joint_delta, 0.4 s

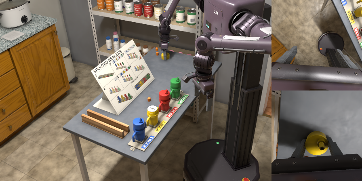R joints 53 97 -119 88 -25 6 -69, 161 -597 17, 0 0 -100, 46 89 0, 59. L joints 144 75 -142 133 -82 10 142, 341 310 299, 0 0 -100, 0 -100 0, 110. Torso joints 891. Base. Camera 898 1327 1183, -20 -79 -58, -95 30 -8

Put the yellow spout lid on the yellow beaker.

R505532526526467495485492 L501501500501499499499500 B500500500
